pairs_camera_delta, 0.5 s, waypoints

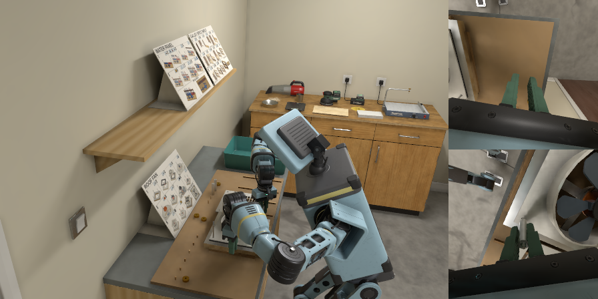R 184 294 1834, -3 91 42, -91 15 -39, 14. L 34 380 1470, -3 91 41, -41 36 -84, 17. Base. Camera 1141, 2 -91 -42

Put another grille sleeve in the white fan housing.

R: position x=-1 y=+9 z=+6 rotation rx=+0.4 ry=-0.1 rz=+0.2 grip=+16 | L: position x=+0 y=+0 z=+1 | base forward=+0 left=+0 turn_left=+0.0
